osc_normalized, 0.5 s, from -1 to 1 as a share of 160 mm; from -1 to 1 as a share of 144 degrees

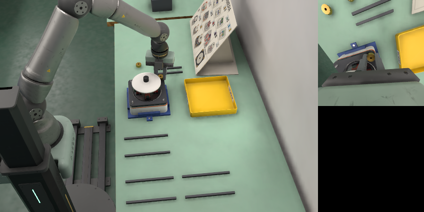R 296 -464 883, 0 0 -100, -22 -98 0, 22. Base. Camera -815 -398 1912, 67 -3 -74, -8 -100 -3

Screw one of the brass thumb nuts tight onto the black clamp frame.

[-0.004, -0.004, 0.000, 0.000, 0.000, -0.420, 1.00, 0.000, 0.000, 0.000]
